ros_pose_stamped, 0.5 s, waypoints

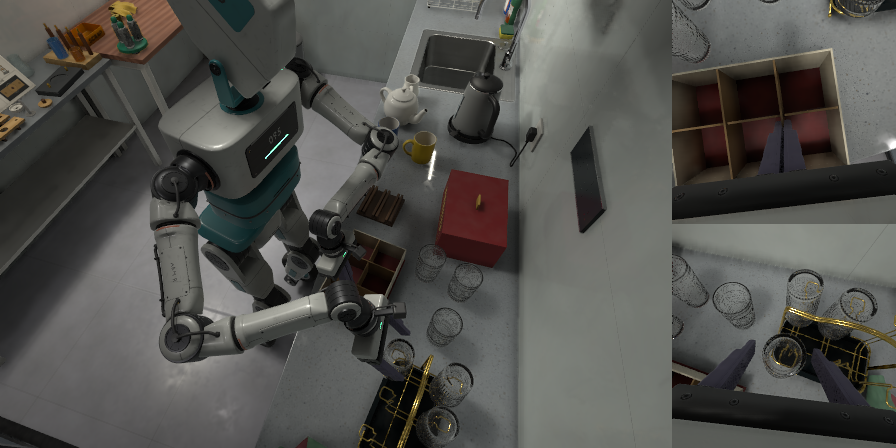R 614 -239 150, 51 14 -85, 25 -97 -1, 92. L 410 -100 59, 26 1 -96, 4 -100 0, 2. Base. Camera 611 -519 1000, -29 50 -81, 87 48 -1
right_pose: {position: {x: 0.6142, y: -0.2395, z: 0.1496}, orientation: {x: -0.954, y: -0.121, z: -0.270, w: 0.037}}
right_gripper: {position: 0.0921}
left_pose: {position: {x: 0.4101, y: -0.1004, z: 0.0586}, orientation: {x: -0.991, y: -0.020, z: -0.133, w: 0.003}}
left_gripper: {position: 0.0018}
base: {forward: 0.0000, left: 0.0000, turn_left: 0.000}

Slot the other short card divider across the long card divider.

right_pose: {position: {x: 0.6141, y: -0.2395, z: 0.1406}, orientation: {x: -0.954, y: -0.122, z: -0.270, w: 0.037}}
right_gripper: {position: 0.0601}
left_pose: {position: {x: 0.4102, y: -0.0991, z: 0.0578}, orientation: {x: -0.992, y: -0.019, z: -0.129, w: 0.002}}
left_gripper: {position: 0.0168}
